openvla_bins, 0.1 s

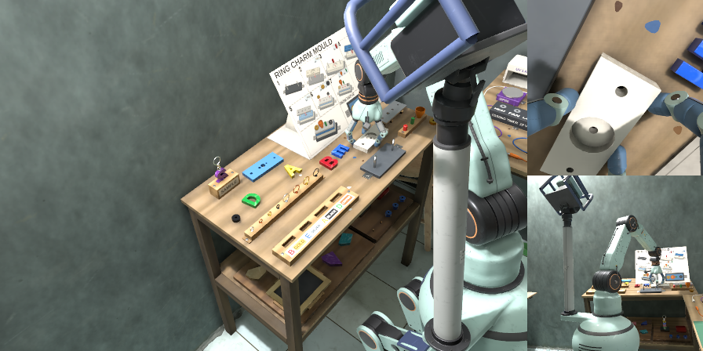R 330 -122 1424, 9 73 68, -75 -40 52, 63, tips 0 -43 147, 32 20 146, -31 20 146. Base. Camera 923, -9 -73 -68

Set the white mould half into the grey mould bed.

127 122 120 128 128 128 85 128 127 128 128 128 128 128 128 128 128 128 128
